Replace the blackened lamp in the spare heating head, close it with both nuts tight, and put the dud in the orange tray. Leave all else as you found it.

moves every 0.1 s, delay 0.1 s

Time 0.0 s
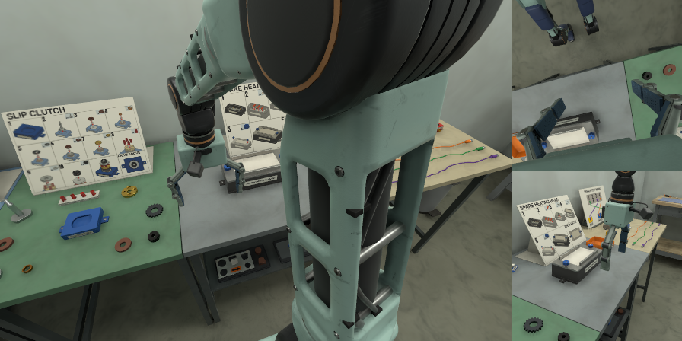C541 R473611354500600501405500470138e513502286

hold
B505499500
B517495500
B533490501
B545487501
B549486501
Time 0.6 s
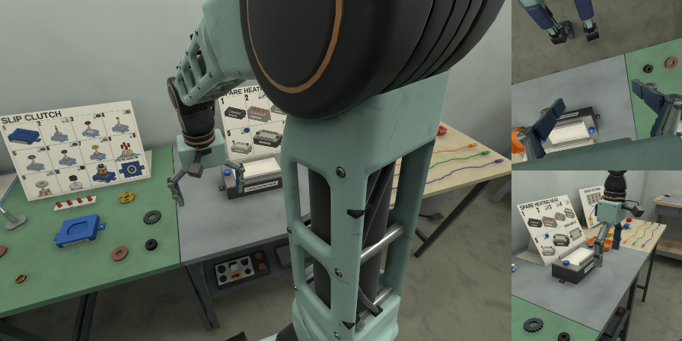C541 R473611354500600501405500470138e513502284

B546487501
B536490501
B520495500
hold
hold
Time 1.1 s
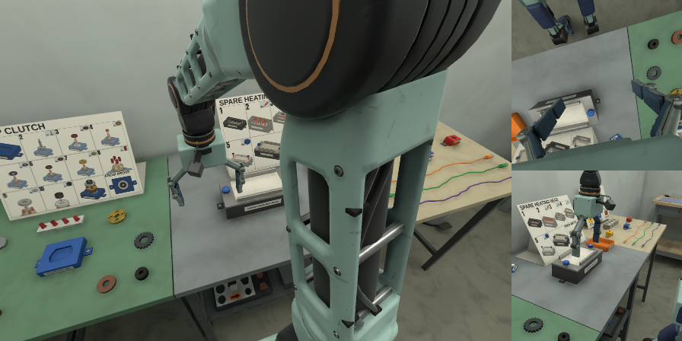C542 R473611353500600500405500470138e513502286

hold
hold
hold
hold
R501501505500508500460
R501503510500519500460
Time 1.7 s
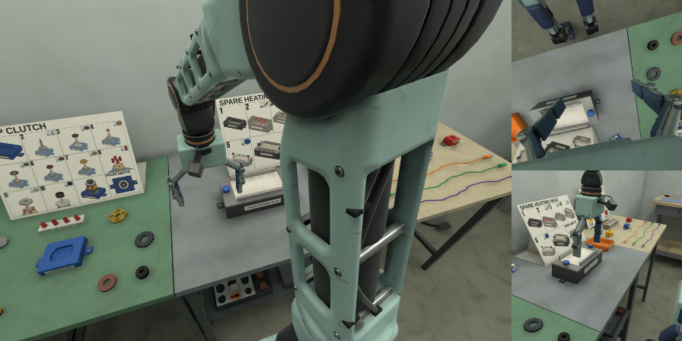C541 R473611354500600501405500470138e513502286

R502505514500533500460
R502505516500544500460
R503505517500549500460
R503505518500550499460
R502505518500551499460
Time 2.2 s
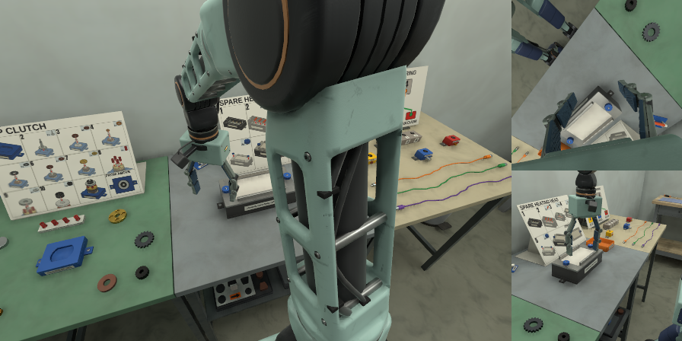C541 R474613361500600500406500534088e510504292

R502506517501551500471
R503506517501551500500
R503505517500551500500
R503506518500551500500
R502507517501551499500
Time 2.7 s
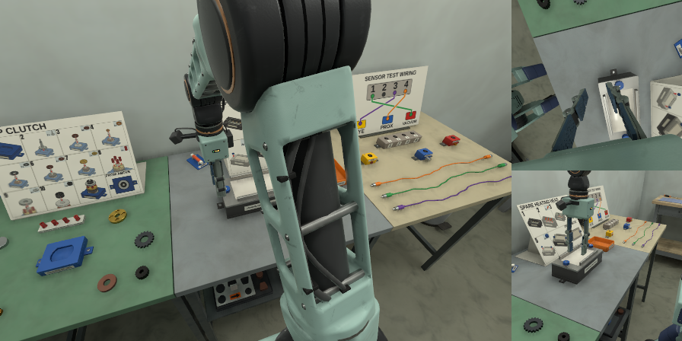C541 R475616370501600499474501597044e504507298

R503508517501551499500
R502509516501550500500
R503511515500551500500
R502512513500550500500
R501514510501545500500
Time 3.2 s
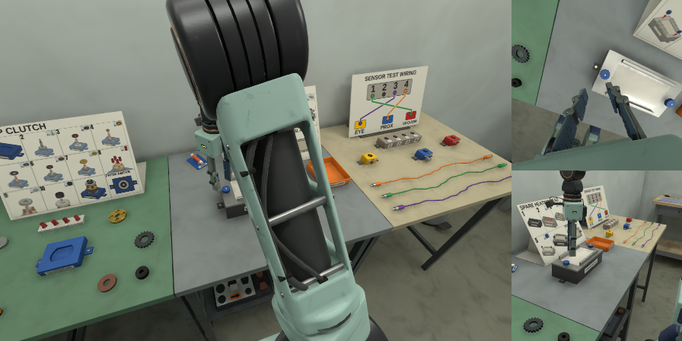C541 R477621379500600499564501577044e496512304

R501514506501536499500
R501511502500520499500
R500507501500507500500
hold
hold
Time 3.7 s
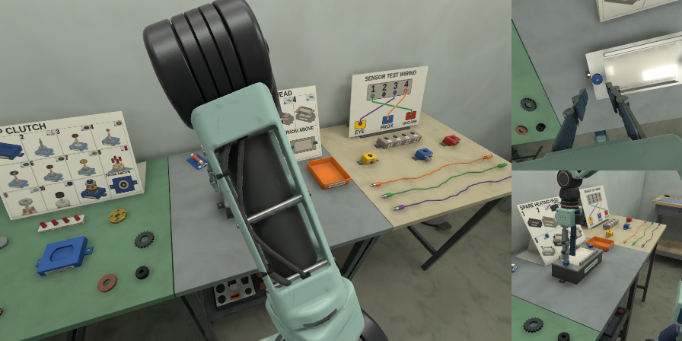C541 R477627382500600499594500534044e491516307

hold
hold
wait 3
R499501504
R499503508
R499510510
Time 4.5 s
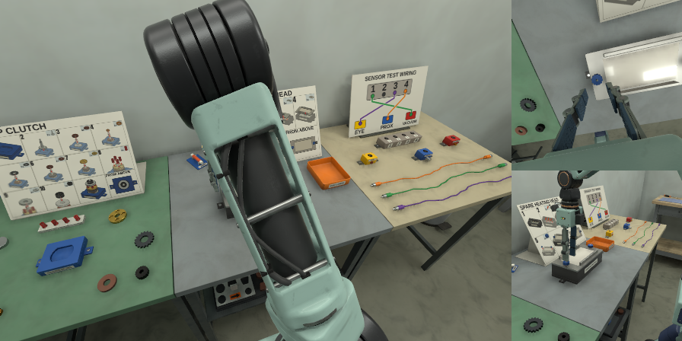C541 R477627383500600499594500534044e491516308

R500517510
R500518507
R500516502
R500510499
R500505499
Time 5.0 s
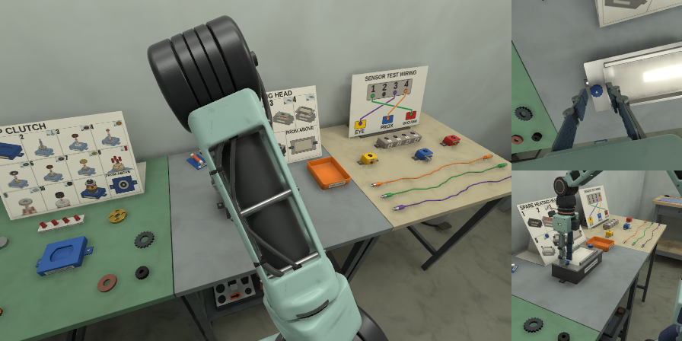C541 R477635387500600499594500534044e488521313

hold
hold
R499500500500500500473
hold
hold
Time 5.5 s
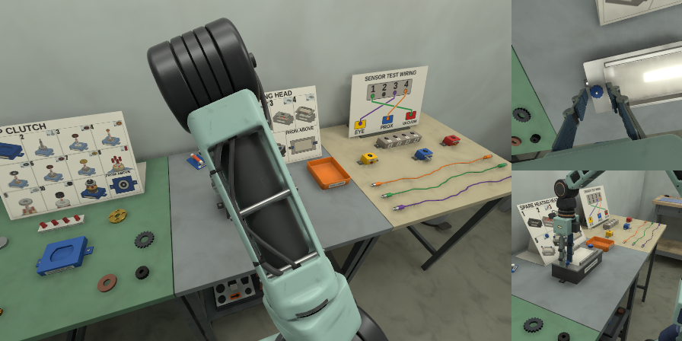C541 R477636387500600499594500534041e488521313

hold
hold
hold
hold
hold
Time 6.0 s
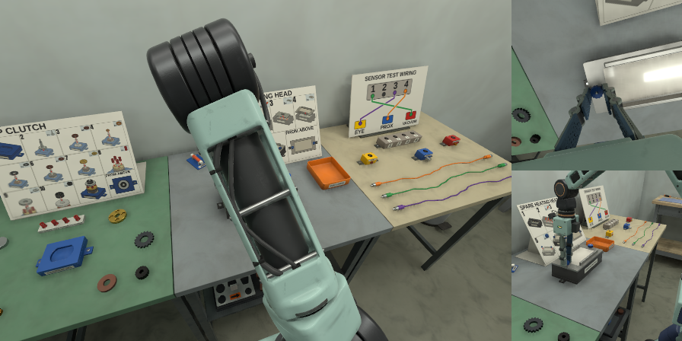C541 R477636387500600499594500534027e488521313

R500500500500477501500
R500500500500454501500
R500500500500445501500
R500500500500445501500
R500500500500444501500
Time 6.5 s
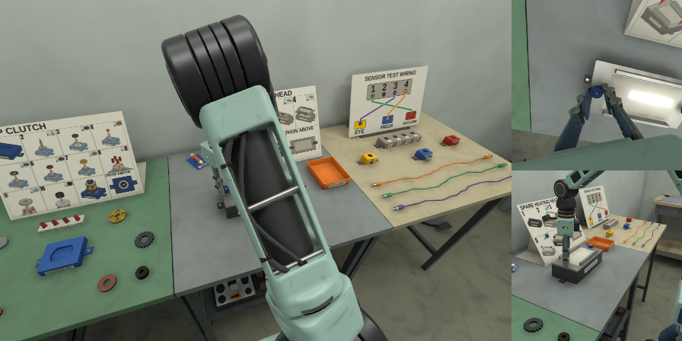C541 R477636387501600500563500578027e492520314

R500500500499444501500
R500500500499444501500
R500500500499445501500
R500499500499444501500
R500499500499444501500
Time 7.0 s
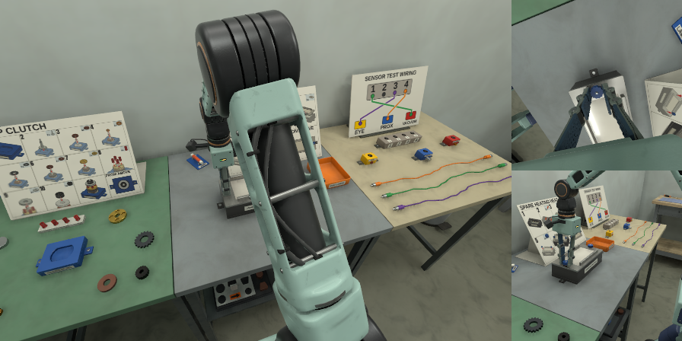C541 R477636387501600500474500597027e499518317

R499499500499444501500
R499499500500444501500
R499499500500445501500
R499499500500445501500
R499499500500444501500
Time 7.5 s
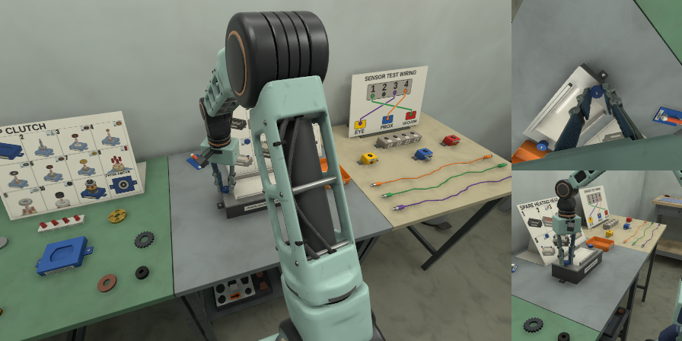C541 R477636387501600501401501516027e507518320

R499499500500443501500
R499499500500443501500
R499499500500444502500e519503508
R499499500499444502500
R499499500499444501500
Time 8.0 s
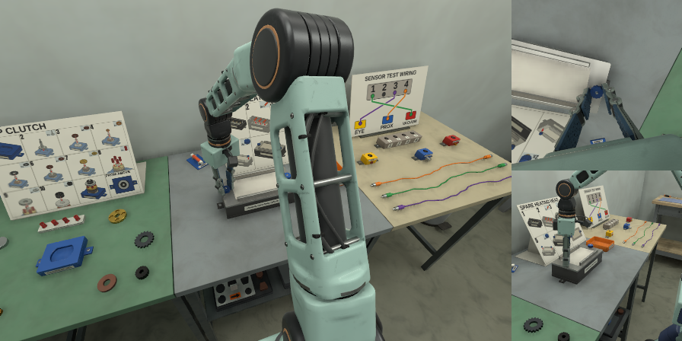C541 R477636387501600501438501422027e514519323

R498499500500444501500
R498499500500444501500
R498499500499444501500
R498498500499444502500
R498498500499444502500
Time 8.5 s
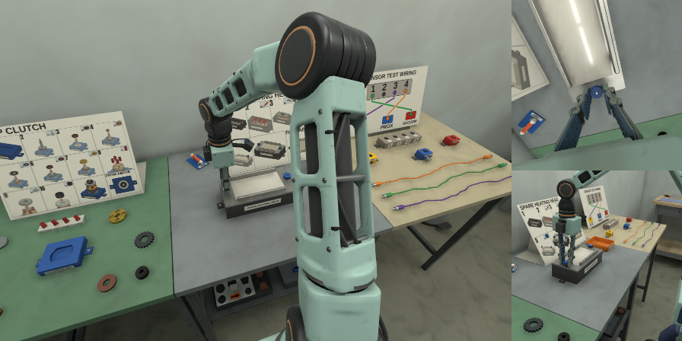C541 R477636387500600501536500407027e522521327

R498498499500443501500
R498498499500444501500
R498498499500444501500
R498498499500444501500e519512510
R498498499500449502500
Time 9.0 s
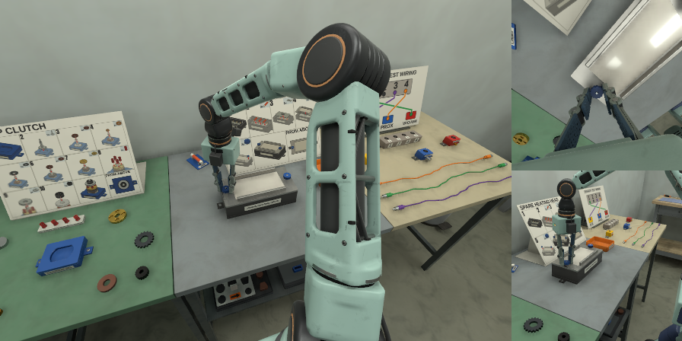C541 R477636387501600500599499485027e530526331

R499498499500467502500
R499498499500488501500
hold
R499498499499500501500
hold
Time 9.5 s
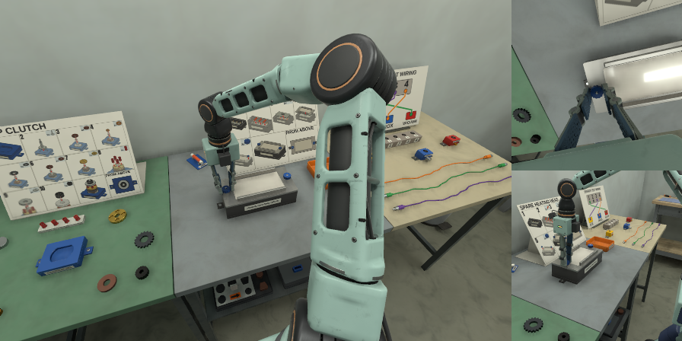C541 R477636387501600500594499534027e535529333

hold
R499498499500500501514
R499498499500500501512
hold
hold
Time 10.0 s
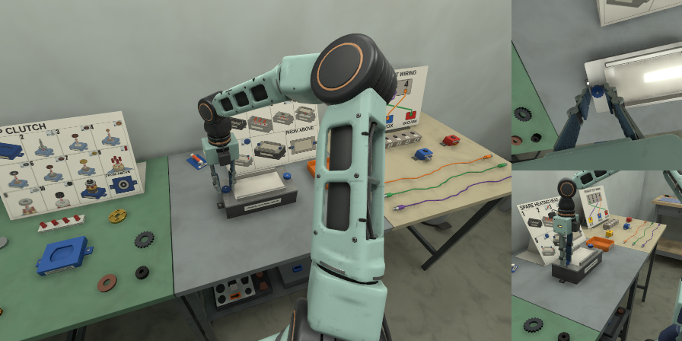C541 R477635387500600500594500535037e535529334

R500501500499504500500
R500501500499524500500
R500501500500545500500
R500500499500554499500
R500499499500555499500
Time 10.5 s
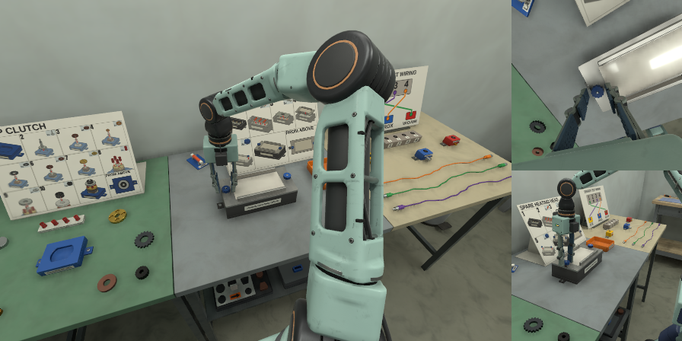C541 R477636387500600499600501501039e533527332

R500500501500556500500
R500500500499556500500
R500500500499556499500
R500500500500555499500
R500500500500556499500
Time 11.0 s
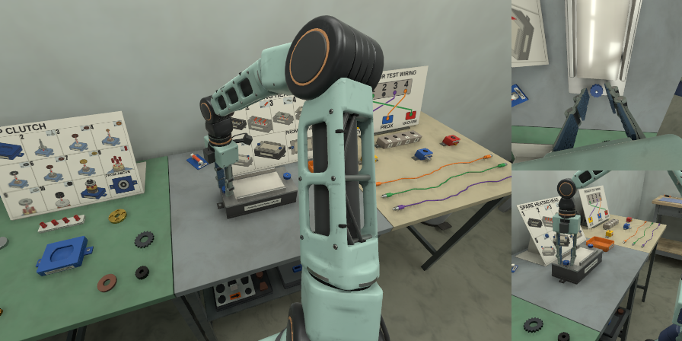C541 R477636386499600499551500414039e524522327

R501500500500555499500
R500500501500555499500
R500500500500555500500
R500500500500556500500
R500500500499556500500e489498496
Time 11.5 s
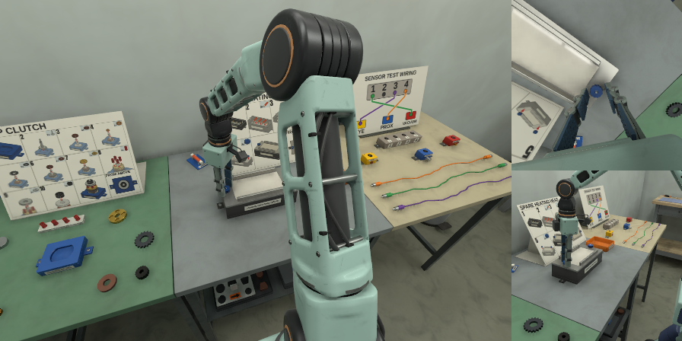C541 R477636387500600501451500413039e516519323

R500501500499556499500
R500501500500555499500
R500500500500555499500
R500500500500555500500
R500500500500556500500
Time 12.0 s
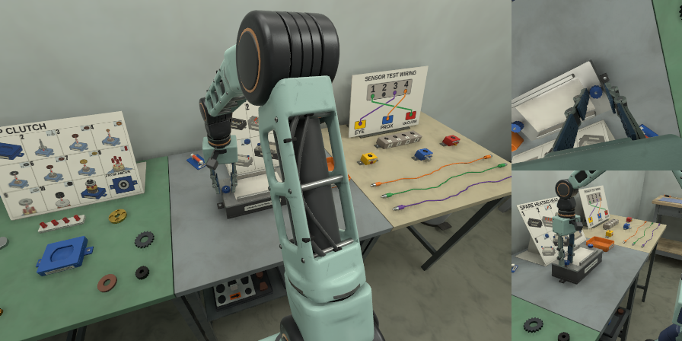C541 R477636387500600500400500498039e508518321

R500500500500556499500
R500500500500555499500
R500500500500555500500
R500500500500556500500
R500500500500556499500
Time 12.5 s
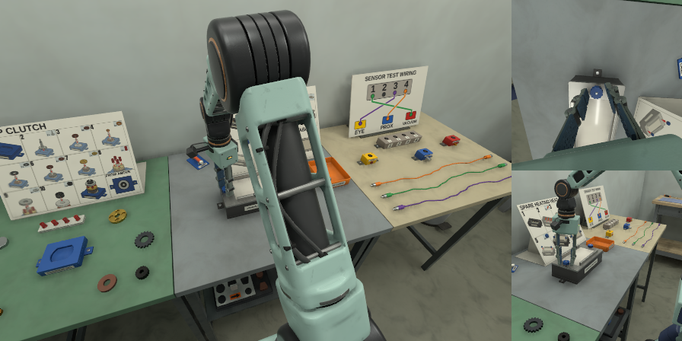C541 R477636387500600500449500586039e500518317

R500501500500556499500
R500501500500556499500e489502496
R501500500500555500500
R501500500500556500500
R500500499500556500500
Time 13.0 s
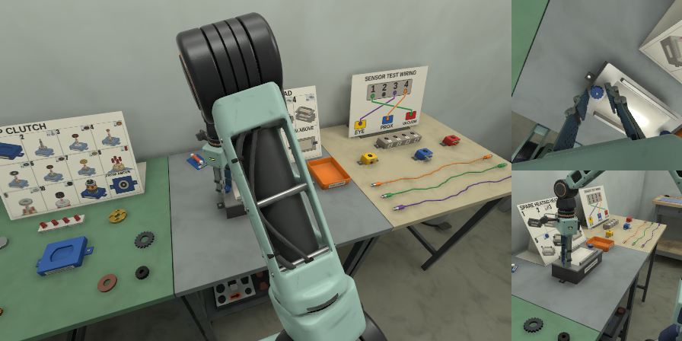C541 R477636387500600500549500587039e494519315

R499500500500552499500
R500500501500533499500
hold
R500500500
R500500499500500500500
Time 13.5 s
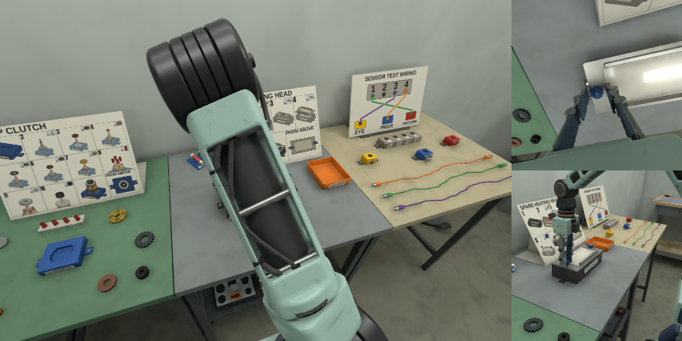C541 R477636387500600499594500534039e488521313

hold
R500500500500500500479
hold
hold
hold
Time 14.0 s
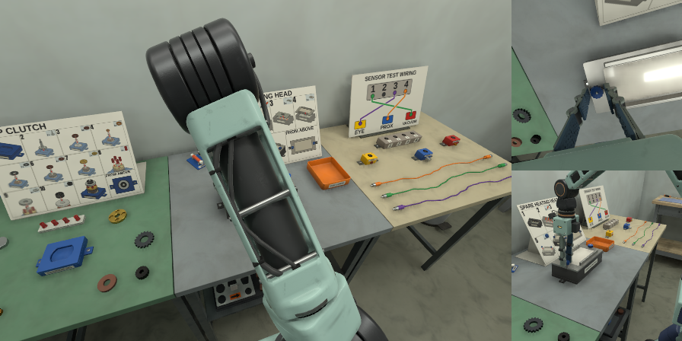C541 R477636387500600499594500534029e488521313

hold
hold
R500500500500496500500
R500500500500476501500
R500500500500456501500
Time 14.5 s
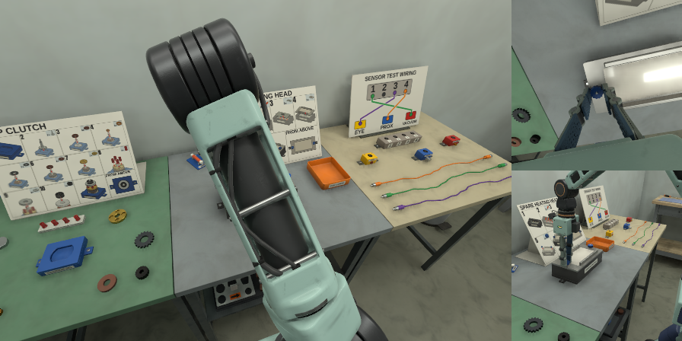C541 R477636387500600499593500536027e488521313

R500500500500447501500
R500500500500444501500
R500499500500444501500
R500499500499445501500
R500499500499444501500
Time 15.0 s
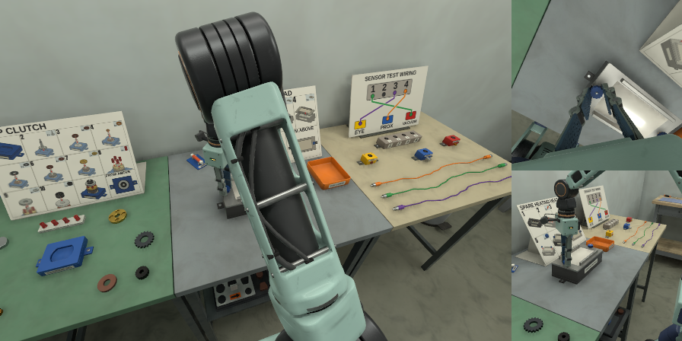C541 R477636387501600500526500597027e495519315

R500499500499444501500
R500499501499444501500
R500499501499444501500
R500499501500445500500
R500499501500445500500
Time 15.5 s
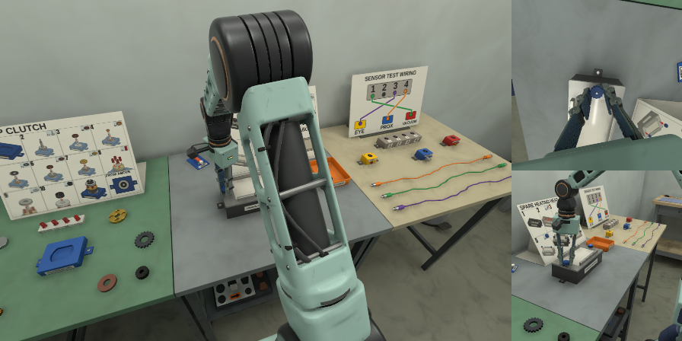C541 R477636387500600500429500570027e502518318

R500499501500444501500
R500499501500444501500
R499499501500444501500
R499498501500445501500
R499498501500444501500e519502507
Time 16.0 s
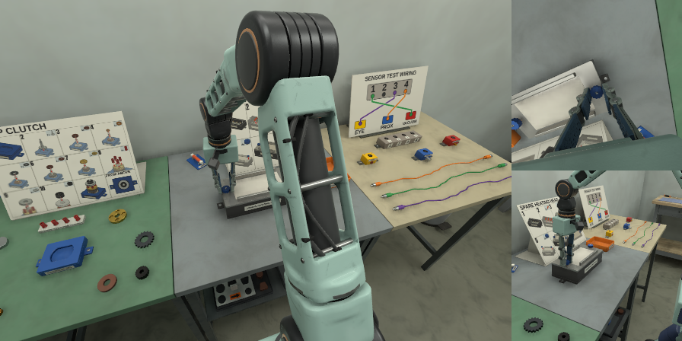C541 R477636387501600500403501474027e509518321

R499498501500445502500
R499498501500444502500
R499498501500444502500
R499498501500445501500
R499498501500444501500
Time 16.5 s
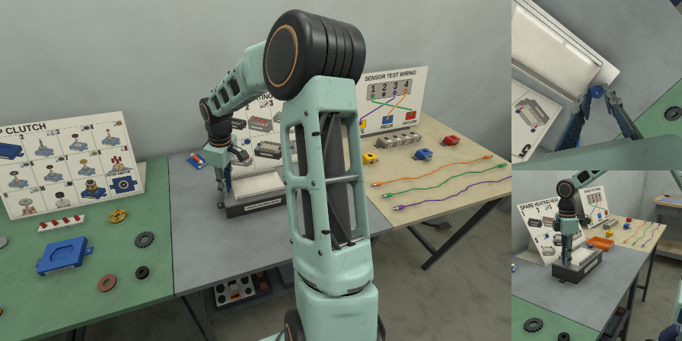C541 R477636387500600500474501403027e518520325

R499498501500445501500
R499497501500444501500
R499497501500443502500
R499497501500445502500
R499497501500444501500
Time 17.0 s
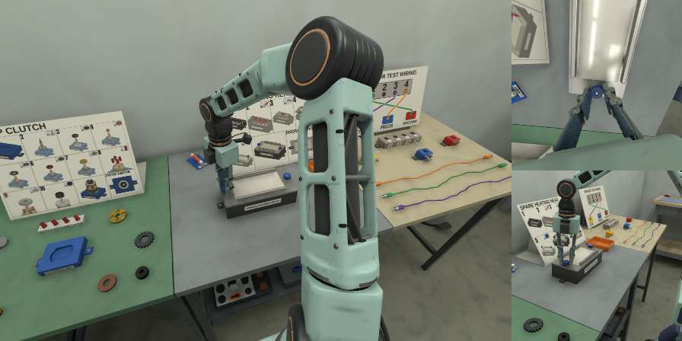C541 R477636387500600500571500430027e526523328

R499497501501445501500
R499497501501444501500
R499496501501448502500
R500496501500467502500
R500496501500488501500
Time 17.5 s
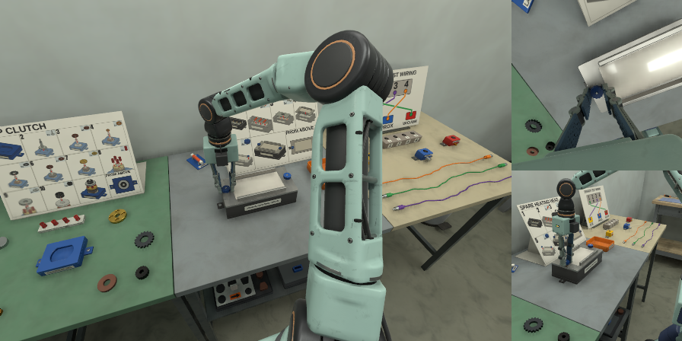C541 R477636387501600499597499524027e534528333

hold
hold
R500497501501501501514
R500497501501501501512
R500498499
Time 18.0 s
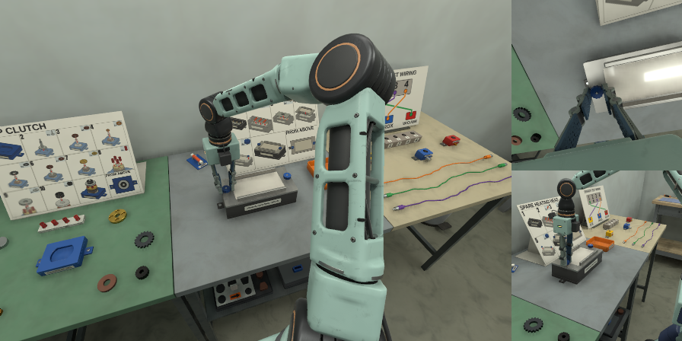C541 R477636387500600500594500535029e535529333

hold
R500501499499512500500
R500501500499535500500
R499501500499550499500e488492494
R499500499500555499500
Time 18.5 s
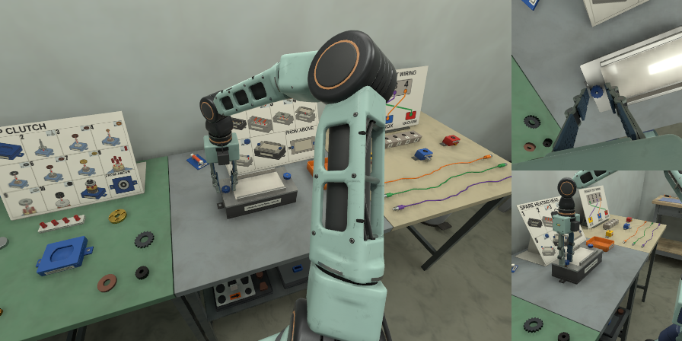C541 R477635387499600499599501511039e533527332

R500500500500555499500
R500500500500555499500
R500500500499556500500
R500500499500556500500
R501500500500556499500
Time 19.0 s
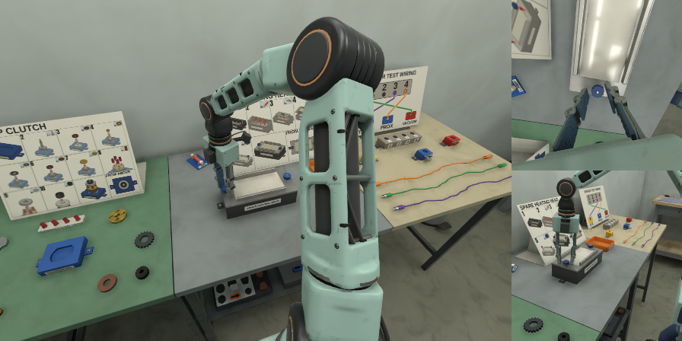C541 R477636387499600500560500420039e525523328

R500500500499555499500
R500500500499556500500
R500500500500555500500
R500500500500555499500
R500500500500555499500e487498495
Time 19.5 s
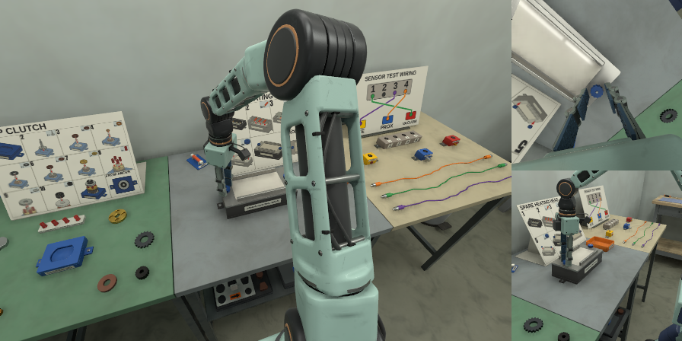C541 R477636387499600500460500408039e517519324

R500500500500557499500
R500500500500555499500
R499500500500555500500
R500500500500556500500
R501500500499556500500
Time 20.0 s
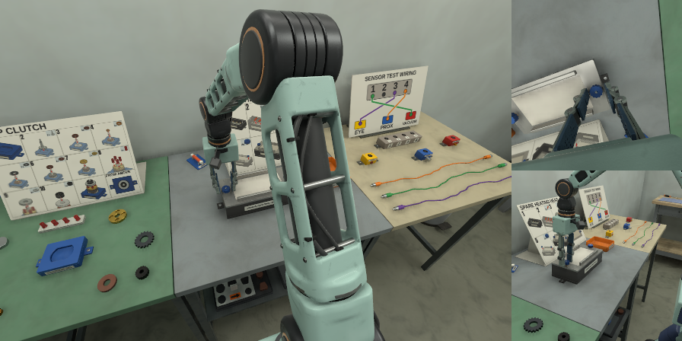C541 R477636387500600501401500488039e509518320

R500500500500555499500
R500501500500556499500
R500500499500555500500
R500500500500556500500
R500500500500555499500
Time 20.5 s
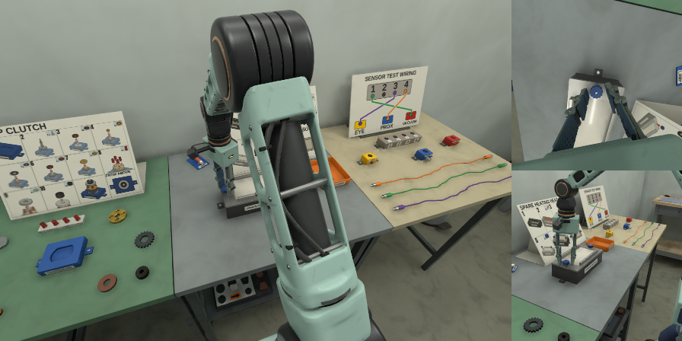C541 R477636387500600500441500580039e501518318

R500500500500556499500
R500500500500556500500
R500501500500557500500e489502497
R500501499500556499500
R500500500500555499500
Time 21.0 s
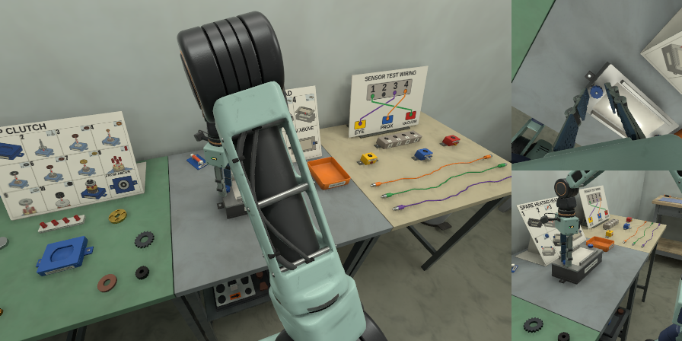C541 R477636387500600500540500592039e494519315

R500500500500555500500
R500500500500542500500
R500500500500521500500
R500500500500505500500
hold
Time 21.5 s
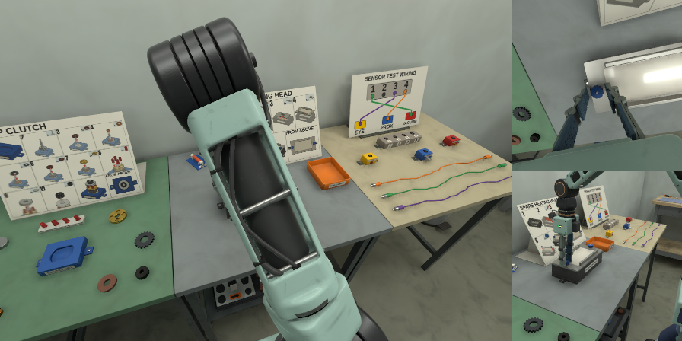C541 R477636387500600499594501535039e488521313

hold
hold
R500500500500500500479
hold
hold
hold
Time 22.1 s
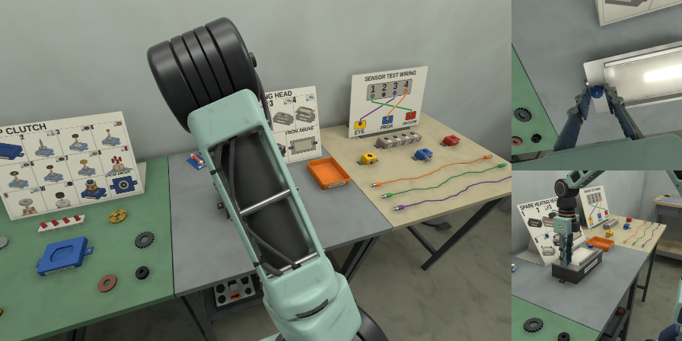C541 R477636387500600499594501534032e488521313

hold
hold
R500500500500496500500
R500500500500477500500
R500500500500456500500
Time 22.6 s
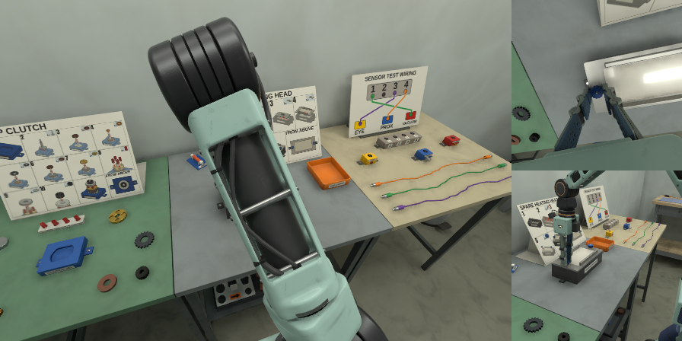C541 R477636387500600499592500540027e489521313

R500500500500446500500
R500500500500444500500
R500500500500444500500
R500500500500444501500
R500500500500444501500
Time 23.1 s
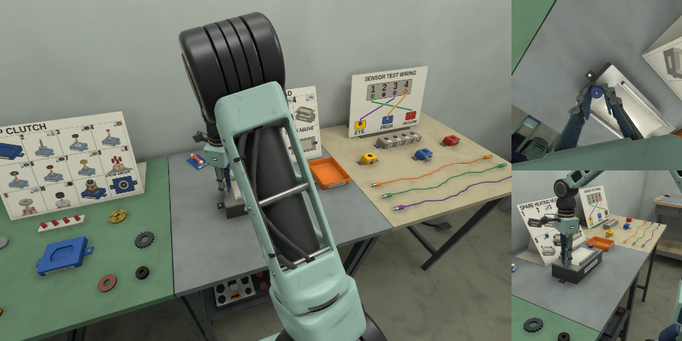C541 R477636387501600500515500599027e495519316

R500500500500444501500
R500500500500444501500
R500500501500444501500
R500500501500444501500
R500500501500444501500
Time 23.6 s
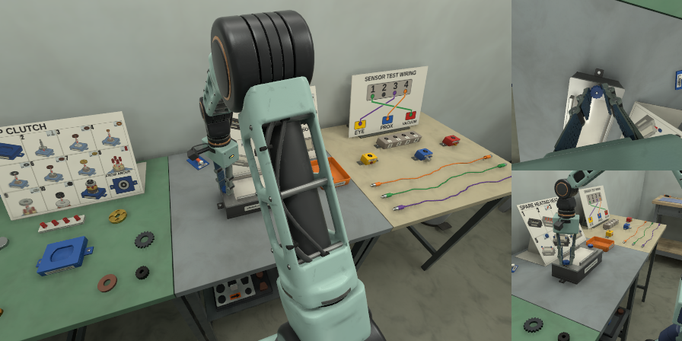C541 R477636387501600500422501563027e502518318

R500500501500444501500
R500499501500445501500
R500499501500445501500e518502507
R499499501500444501500
R499499501500444502500
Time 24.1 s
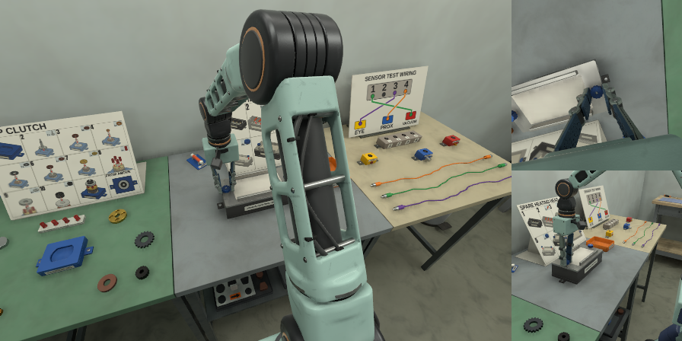C541 R477636387501600501407501464027e510518321

R499499501500445502500
R499499501500444501500
R499499501500443501500
R499499501500444501500
R499499501500445501500
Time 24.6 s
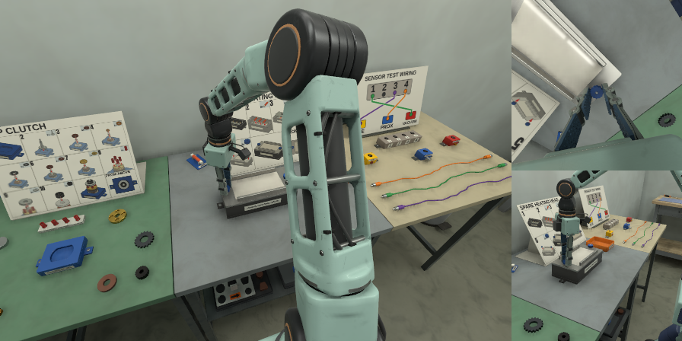C541 R477636387500600501485501401027e518520324

R499499501499445501500
R499499501499444501500
R499499501500443501500
R499498501500444501500
R499498501500444501500
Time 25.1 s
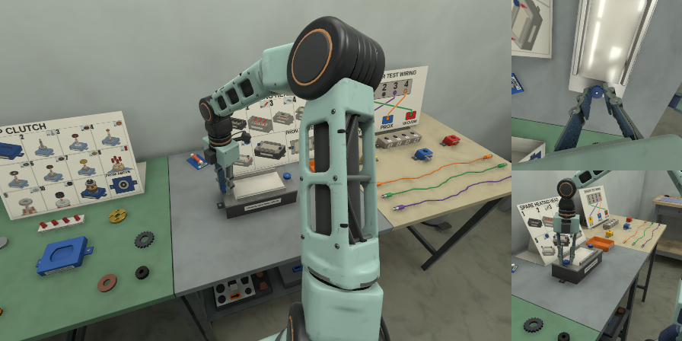C541 R477636387500600500578500437027e526523328

R499498501500444501500
R499498501500444501500e519512510
R499498501500448501500
R500498501500468501500
R500498501500488501500
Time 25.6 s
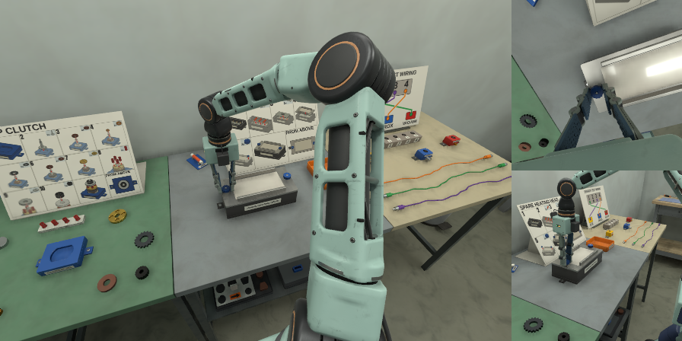C541 R477636387501600500595499530027e534528333

hold
hold
R500498501500501501515
R500498501500501501512
hold
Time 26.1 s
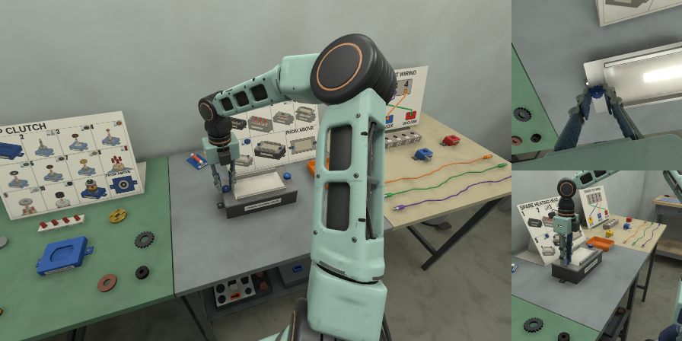C541 R477635387500600500594500534031e535529334

hold
R499501499499504500500
R500501499499523500500
R500501500500544500500
R500500499500554499500
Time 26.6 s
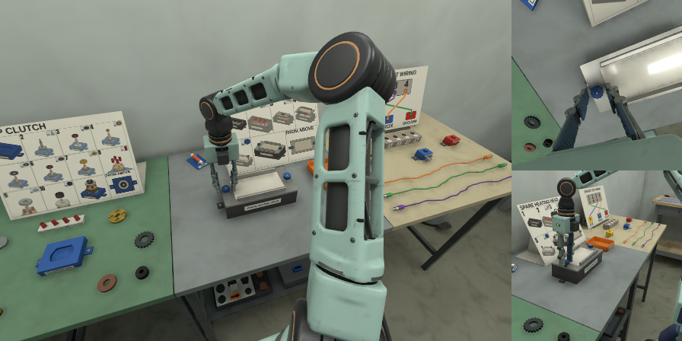C541 R477635387500600499599500511039e534528333

R499500499500555499500
R499500500500555500500
R500500500500556500500
R500500500499556499500
R500500500499556499500
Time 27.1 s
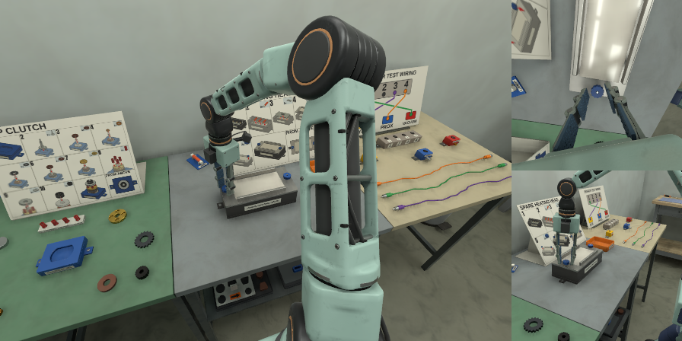C541 R477635387499600500559500419039e526523328

R500500501500555499500
R500500500500555499500
R500500500500556500500
R500500500500556500500
R500500500500556499500e489497495
